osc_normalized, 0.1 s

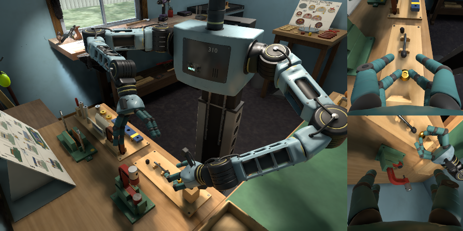R 479 -34 193, 38 51 -77, -45 83 33, 112, tips 19 -66 131, 19 66 131, -19 66 131, -19 -66 131. L 429 83 44, -12 -76 -64, -99 15 0, 42, tips 19 29 131, 19 -29 131, -19 -13 128, -19 13 128. Base. Camera 858 373 657, -67 -47 -57, -57 82 0

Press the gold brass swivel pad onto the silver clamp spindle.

[0.000, 0.017, -0.023, -0.085, -0.125, 0.036, -1.00, 0.000, 0.000, 0.000, 0.000, 0.000, 0.000, 0.000, 0.000, 0.000, 0.000, 0.000, 0.000, 0.009, 0.000, 0.092, 0.000, 0.000, 0.000, 0.25, 0.000, 0.000, 0.000, 0.000, 0.000, 0.000, 0.000, 0.000, 0.000, 0.000, 0.000, 0.000, 0.000, 0.000, 0.000]
